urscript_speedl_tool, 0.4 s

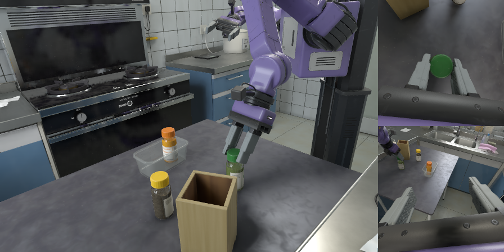R 121 69 1106, -52 27 -81, -84 -31 44, 94. L 91 306 515, -42 87 -27, -54 0 84, 38. Camera 1138, -3 40 92, 100 7 0

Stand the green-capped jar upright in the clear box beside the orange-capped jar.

speedl(in_tool([0.000, 0.000, 0.000, 0.00, 0.00, 0.00]), a=5) # right
rq_move(0) # right
speedl(in_tool([0.084, 0.046, -0.085, -0.01, 0.00, 0.02]), a=5) # left
rq_move(178) # left
